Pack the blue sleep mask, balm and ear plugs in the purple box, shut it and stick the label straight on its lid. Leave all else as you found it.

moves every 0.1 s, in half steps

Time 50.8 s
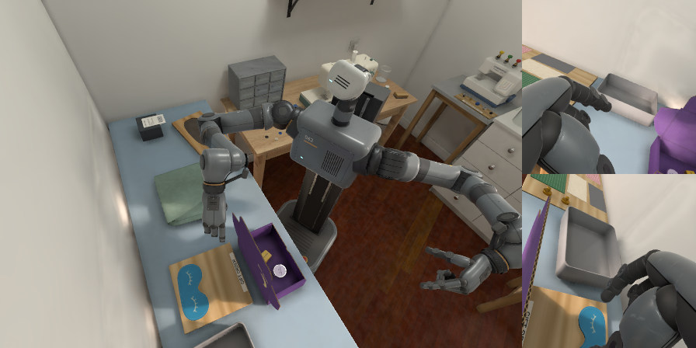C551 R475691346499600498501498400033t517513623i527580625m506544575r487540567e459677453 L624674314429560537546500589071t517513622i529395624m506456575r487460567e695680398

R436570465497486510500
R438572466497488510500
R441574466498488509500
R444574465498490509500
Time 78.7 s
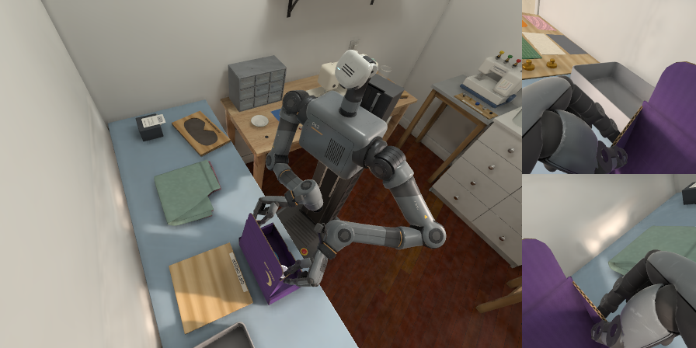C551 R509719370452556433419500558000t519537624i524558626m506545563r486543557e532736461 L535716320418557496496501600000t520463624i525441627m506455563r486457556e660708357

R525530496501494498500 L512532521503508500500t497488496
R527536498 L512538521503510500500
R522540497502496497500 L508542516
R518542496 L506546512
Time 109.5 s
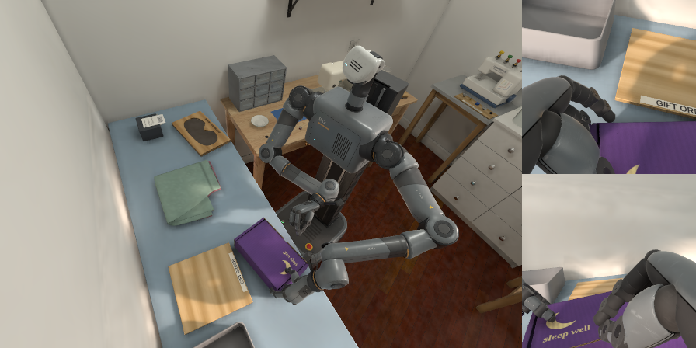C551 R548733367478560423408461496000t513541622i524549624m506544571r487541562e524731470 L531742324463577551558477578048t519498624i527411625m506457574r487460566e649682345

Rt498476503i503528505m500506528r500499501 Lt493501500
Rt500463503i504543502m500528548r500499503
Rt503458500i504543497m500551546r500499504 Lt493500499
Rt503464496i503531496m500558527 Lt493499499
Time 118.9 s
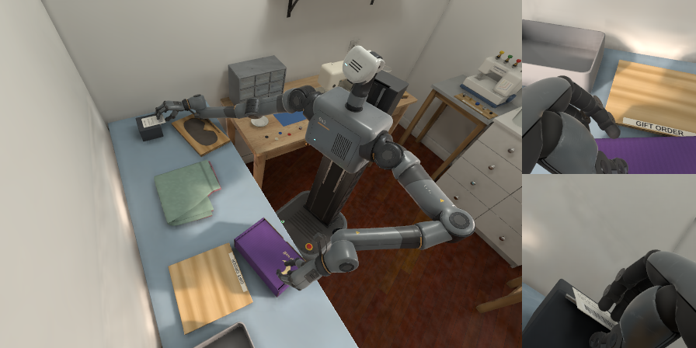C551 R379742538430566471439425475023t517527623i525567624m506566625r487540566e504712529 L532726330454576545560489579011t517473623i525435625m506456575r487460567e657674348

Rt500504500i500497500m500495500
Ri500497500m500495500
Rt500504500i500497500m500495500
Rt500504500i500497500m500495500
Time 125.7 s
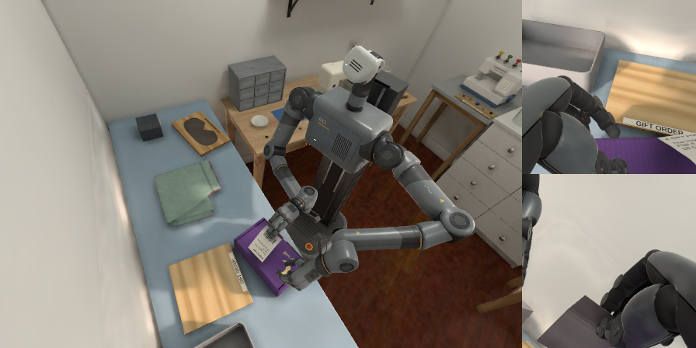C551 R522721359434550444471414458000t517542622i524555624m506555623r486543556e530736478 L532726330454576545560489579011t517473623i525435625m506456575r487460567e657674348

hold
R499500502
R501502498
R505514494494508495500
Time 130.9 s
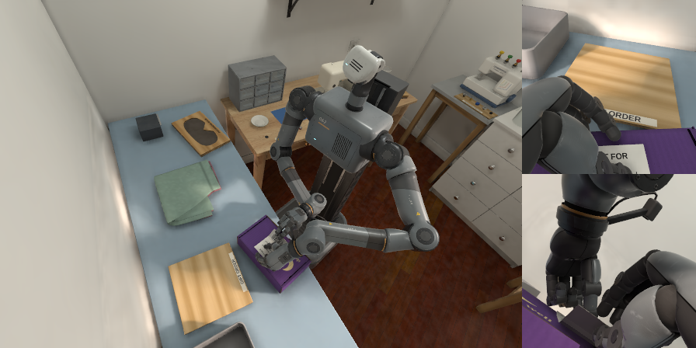C551 R532738366432550446463413467010t517533623i525559623m506560623r486543556e538740482 L514739349455576546562489578017t517480625i525438624m506456575r487460566e642695347

Lt496482496i501493502
Lt497481496
Rt502511496 L499522494t497480495
Lt497479495
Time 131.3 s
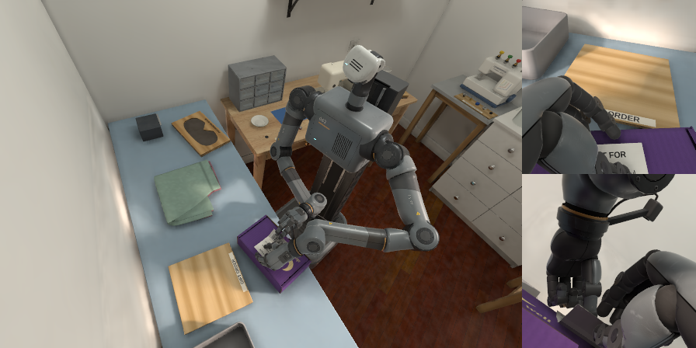C551 R532738366432550446463413467007t517536623i525559623m506560623r486543556e539740482 L514739350455576546562489578017t516478624i525435625m506456575r487460566e642695348

Rt501509497 Lt498479495
Rt499496501m500500501r500499502 Lt498483495
Rt498489503i500502501m500501501r500498506 Li500497500
Rt499489503m500502501r500497507 Lt497495498i500497500
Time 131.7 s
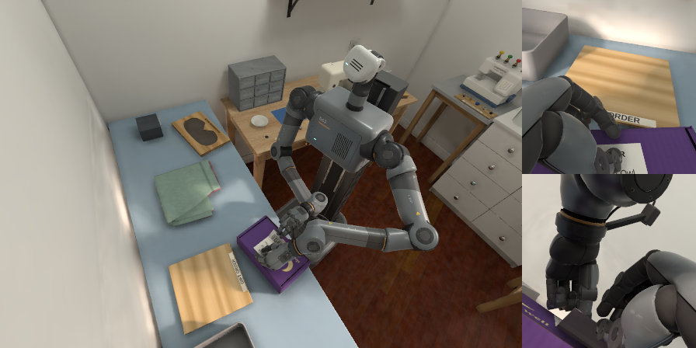C551 R533737366432550446463413467002t518541621i525559623m506560624r487542557e539740482 L514739350454576546562490578000t517461621i525434626m506456575r487460566e642696348

Rt499493502r500499506 L502522494501498496500t497500500i500497500
Rr500500505 Lt497503501
R498502499t500495500i500504500m500504500 L502522494t497505502
R506502505t500494500i501506500m500505500 Lt497507503i500498501
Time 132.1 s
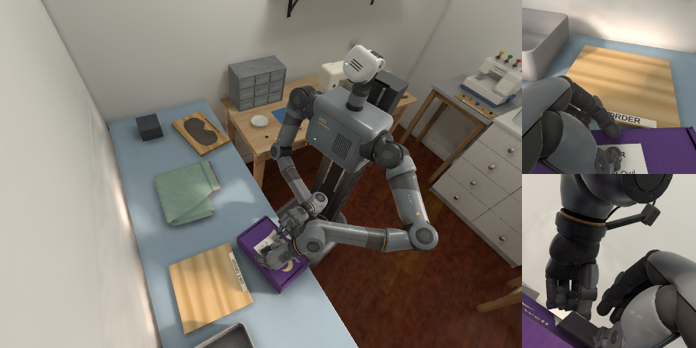C551 R533737367432550446463413467014t517532623i525562624m506562624r487540566e539740482 L514739349454576545561490578000t517461620i525434625m506456575r487460566e642696348

R514500518t500497500i500503500m500503500 Lt497509503
R514490538t500493500i501507500m500506500 Lt496512503
R507480558t500496500i500503500m500503500 Lt496513503
R492474574t500491500i501508500m500508500 Lt496515503
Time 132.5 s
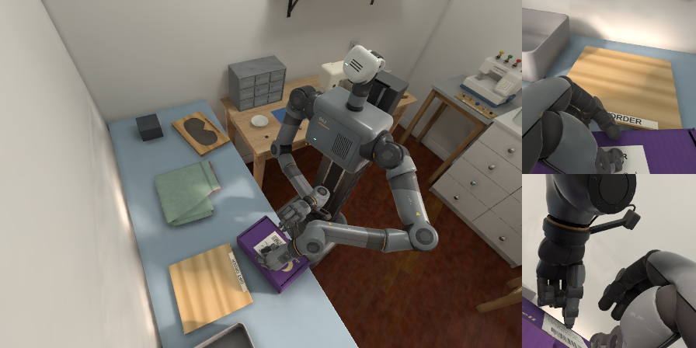C551 R536734375432550446463413467027t517525623i526569624m506569624r487541566e539741489 L514739349454576545561490579001t518463621i525435625m506456575r487460566e642696348

R478472583t500488500i501511500m500512500 Lt495516503
R470472587t500485500i501515500m500515500 Lt495516503
R464470588e464484585 Lt495515502
R461470588m500506500e461474586 Lt494514502
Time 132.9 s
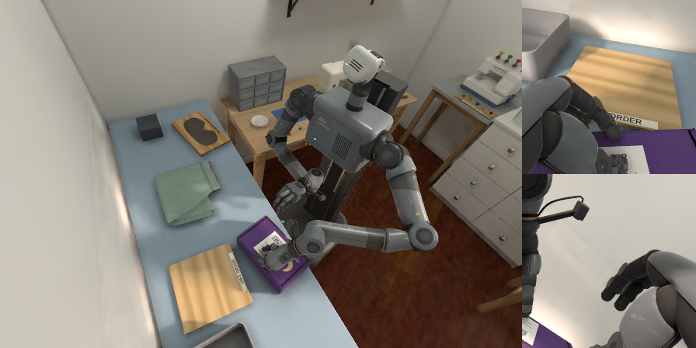C551 R531727394433550446463413467055t517511623i527583624m506583624r487541566e533740507 L514739349454576545561490579009t518471624i525435625m506456575r487460566e642696348

R461472586 Lt494513501
R467478570
R476484549 Li500496500
R486492522 Lt494507500
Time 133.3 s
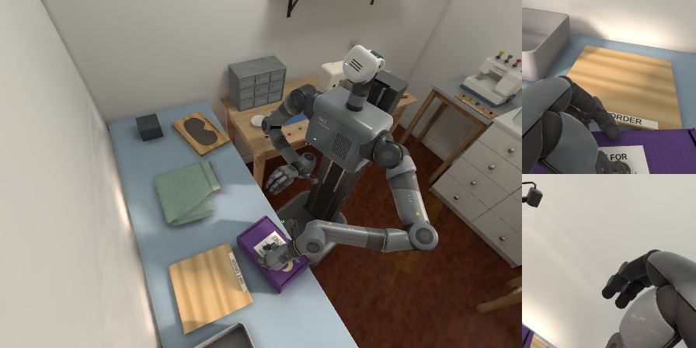C551 R524722410433550446463413466060t517509623i527585624m506585624r487541566e527733524 L514739349454576545561490579015t517477624i525435625m506456575r487460566e642696348

R495498504 Lt494505500
Lt494504500
hold
Lt494503500i500497501
Lt494502500
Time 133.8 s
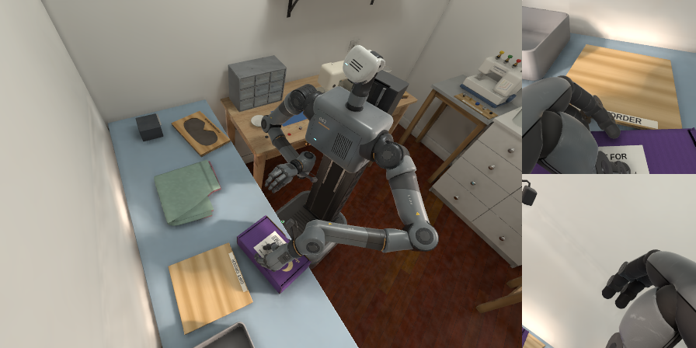C551 R524721411432550446463413467060t517509623i527585624m506585624r487541566e527732525 L514739349454576546561489579015t517477624i525434625m506456575r487460566e642695347

R498504496 Lt494501500
R496504495 Lt493500500
hold
Lt493499500i500498501
Lt493499499
Lt493498499
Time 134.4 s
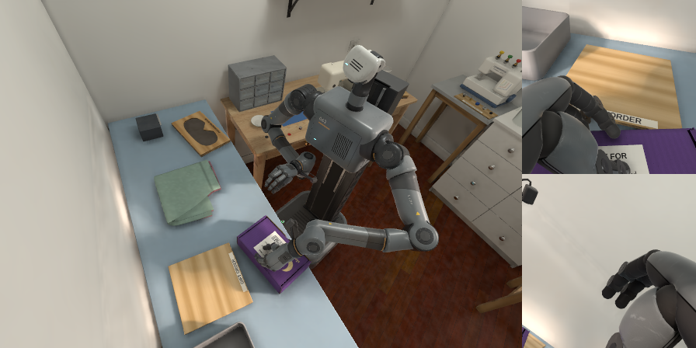C551 R524722411432550446463413467060t517509623i527585624m506585624r487541566e527733524 L514739349454576546561489579014t517476625i525434625m506456575r487460566e642695348

L501512498
L503496500t493497499i500499501
L509486504t494497499
L522482514t497497499i500502499
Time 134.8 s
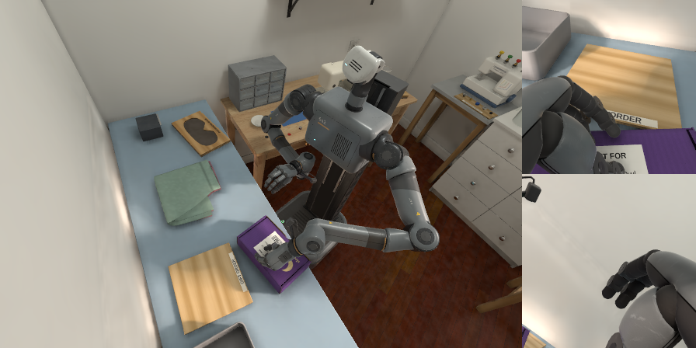C551 R523722410432550446463413467060t517509623i527585624m506585624r487541566e527733524 L514738349455577546561488579013t512474624i525432626m506456575r487460566e643694347

L533488522t504499500
L537496528t506500500
L537502530
L538504529
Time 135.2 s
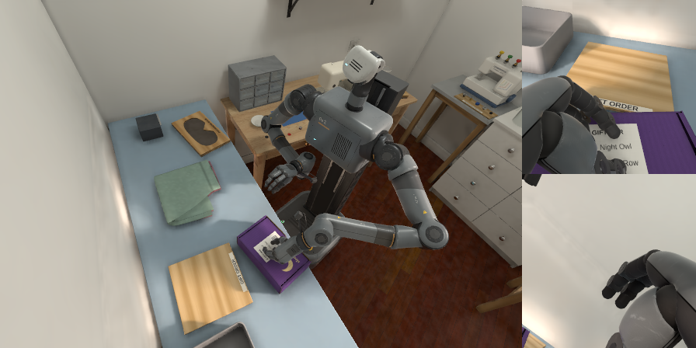C551 R524722410432550446463413467060t517509623i527585624m506585624r487541566e527733524 L522736355455577545561489579011t516472623i525435625m506456575r487460566e650693349

L534510525
L522516517e520498507
L511524508e509504504
L505528504
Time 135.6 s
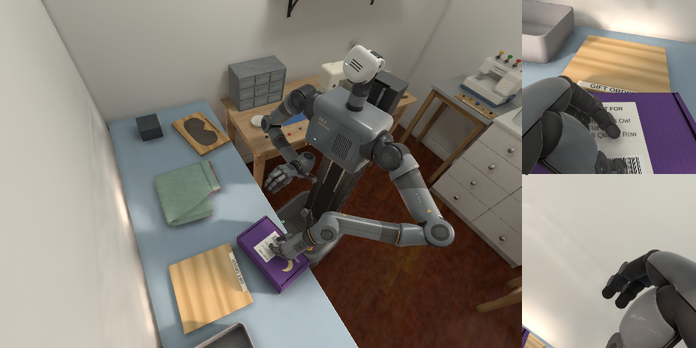C551 R524722410432550446463413467060t517509623i527585624m506585624r487541566e527732524 L528739359455577545561489579011t516473623i525435625m506456575r487460566e655693350

L502522501
L503522502501498498500
hold
R497502498 Lt499500501
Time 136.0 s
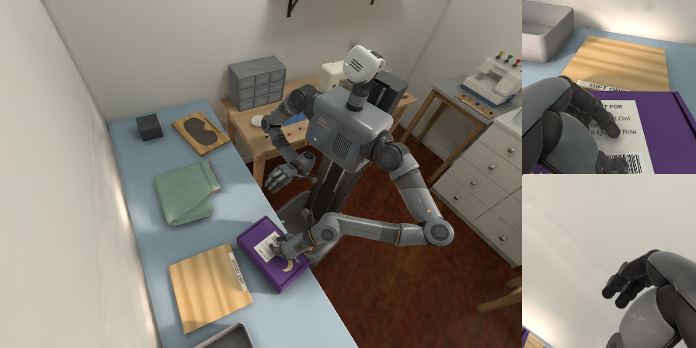C551 R524722411432550446463413467060t517509623i527585624m506585624r487541566e527733524 L528739359453576545561491579011t518472623i525434625m506456575r487460566e656694351

Lt499502501i500499501
L500514500t499503501i500498501
L500502500
L501484498t498503500
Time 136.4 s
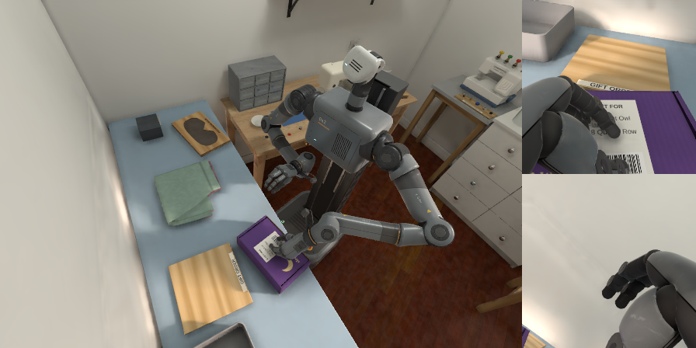C551 R524722411432550446463413467060t517509623i527585624m506585624r487541566e527733524 L528739359454576545560490579013t517474624i525434625m506456575r487460566e656693351

L501462496t499500500i500499500
L510446483t500504500i500495500
L526444462t501509500i501490500
L536444445t500515500i501485500
